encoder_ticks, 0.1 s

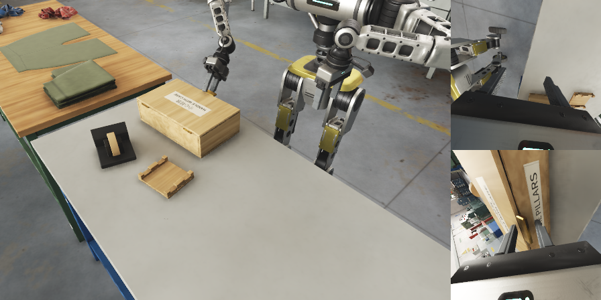R joints 40 85 -90 129 -18 -34 13, 375 -289 102, 75 19 -63, -64 0 -77, 37. L joints 88 57 -84 127 -86 89 -27, 341 180 244, -2 -9 -100, 99 -12 -1, 79. Torso joints 485. Base. Camera 1175 526 780, -56 -51 -66, -67 74 0
2502,3015,1020,3521,1841,1655,2196,37,3046,2701,1087,3497,1068,3062,1746,79,485,0,0,2048

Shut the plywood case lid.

2501,3021,1021,3530,1842,1653,2195,44,3046,2701,1087,3497,1068,3062,1746,79,485,0,0,2048
